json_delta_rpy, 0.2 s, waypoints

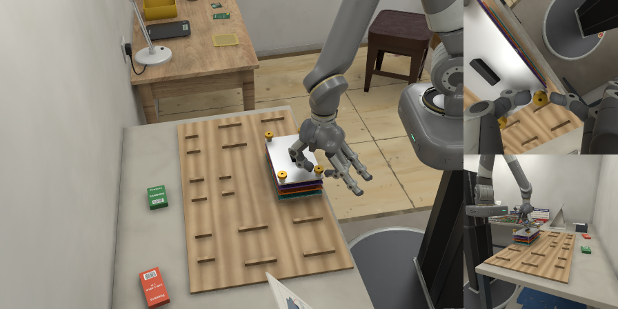R 399 93 99, 0 0 -100, -87 50 0, 31, tips 0 -29 158, 30 123 159, 0 26 160, -30 120 162. Base. Camera 560 1025 966, 6 -76 -65, -100 -2 -7

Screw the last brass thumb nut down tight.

{"arm": {"position": {"x": -0.2, "y": -0.1, "z": -0.1}, "rotation": {"roll": 0.0, "pitch": 0.0, "yaw": 22.5}, "grip": 0.21, "thumb": {"thumb_x": 0.0, "thumb_y": -0.2, "thumb_z": 0.1}, "index": {"index_x": 0.0, "index_y": 1.9, "index_z": -1.2}, "middle": {"middle_x": 0.0, "middle_y": 0.1, "middle_z": -0.1}, "ring": {"ring_x": 0.0, "ring_y": 3.0, "ring_z": -3.0}}, "base": {"forward": -0.2, "left": 0.0, "turn_left": 0.0}}
